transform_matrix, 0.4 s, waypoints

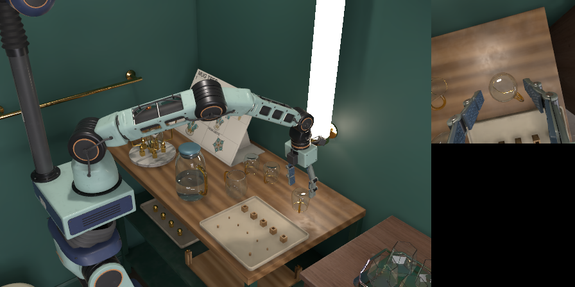R 672 -241 894, 13 1 -99, 2 -100 0, 86. Base. Camera -392 -1197 1894, 51 70 -51, 80 -59 -2
matrix: 0.991 0.020 0.133 0.672 0.019 -1.000 0.008 -0.241 0.134 -0.005 -0.991 0.894; gripper: 0.086
base: 0.000 0.000 0.000

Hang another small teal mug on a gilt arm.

matrix: 0.991 0.020 0.133 0.673 0.019 -1.000 0.007 -0.240 0.133 -0.005 -0.991 0.849
